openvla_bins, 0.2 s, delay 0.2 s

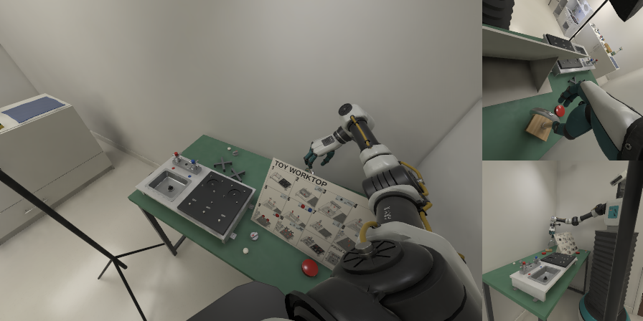R 318 15 790, 1 65 76, -99 10 -7, 40, tips 15 19 124, 24 74 126, 6 74 125, -10 40 66, -22 39 60. Base. Head -30 44. Camera 1568, 0 -72 -70

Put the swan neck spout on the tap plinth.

129 134 138 124 128 131 81 128 128 128 128 128 128 128 128 128 128 128 128 128 128 128 128 128 128 128 128
